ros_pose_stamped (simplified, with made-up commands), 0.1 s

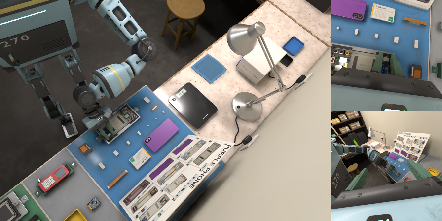R 376 -241 396, 29 92 -27, 95 -31 -2, 110. L 493 100 46, 58 12 -81, 21 -98 0, 22. Base. Camera 810 57 1027, -28 29 -91, 50 86 12
right_pose: {position: {x: 0.3759, y: -0.2412, z: 0.3963}, orientation: {x: -0.649, y: -0.463, z: -0.484, w: 0.360}}
right_gripper: {position: 0.1100}
left_pose: {position: {x: 0.4926, y: 0.1000, z: 0.0458}, orientation: {x: -0.945, y: -0.098, z: -0.309, w: 0.032}}
left_gripper: {position: 0.0215}
base: {forward: 0.0000, left: 0.0000, turn_left: 0.000}

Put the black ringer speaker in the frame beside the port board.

right_pose: {position: {x: 0.3760, y: -0.2413, z: 0.3961}, orientation: {x: -0.649, y: -0.463, z: -0.484, w: 0.360}}
left_pose: {position: {x: 0.4912, y: 0.1001, z: 0.0393}, orientation: {x: -0.945, y: -0.107, z: -0.308, w: 0.035}}
left_gripper: {position: 0.0198}
base: {forward: 0.0001, left: 0.0001, turn_left: 0.000}
